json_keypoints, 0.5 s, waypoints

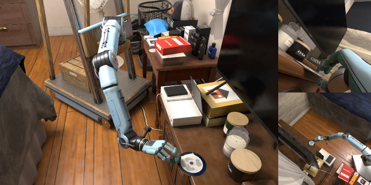R 1007 -520 9, 89 2 -45, 45 1 89, 19, tips 15 31 123, 23 65 126, 6 64 125, -10 40 66, -22 39 59. Camera 1222 -1065 778, -48 65 -59, 81 59 0
{"arm": {"points": [899.7, -522.2, 63.2, 998.1, -520.0, -8.0, 1015.5, -519.7, 26.5], "thumb": [15.2, 30.7, 123.4], "index": [23.3, 64.5, 125.5], "middle": [6.3, 64.2, 125.1], "ring": [-9.8, 39.8, 65.7], "little": [-21.5, 39.2, 59.4]}}

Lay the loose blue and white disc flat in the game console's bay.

{"arm": {"points": [913.7, -515.8, 53.3, 1018.3, -512.8, -6.9, 1028.9, -512.5, 17.4], "thumb": [15.1, 36.6, 124.4], "index": [23.5, 56.4, 125.6], "middle": [6.2, 56.3, 125.4], "ring": [-9.9, 39.9, 66.5], "little": [-21.2, 39.2, 60.3]}}
